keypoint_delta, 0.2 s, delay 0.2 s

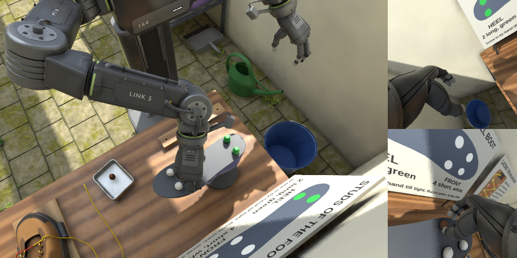R -17 648 189, 0 100 0, -12 0 -99, 25, tips 13 20 104, 20 58 105, 6 57 105, -8 34 55, -18 33 50. L 226 578 501, 0 100 0, -76 0 65, 53, tips 13 -7 104, 20 -72 106, 5 -72 105, -8 -34 55, -18 -33 50. Base. Camera 864, -3 90 44, 100 4 0

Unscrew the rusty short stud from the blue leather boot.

R500518501501500502496499494t500500500i500500500m500500500r500500500l500500500 L500500500503499497496499503t500500500i500500500m500500500r500499500l500500500 B500500500
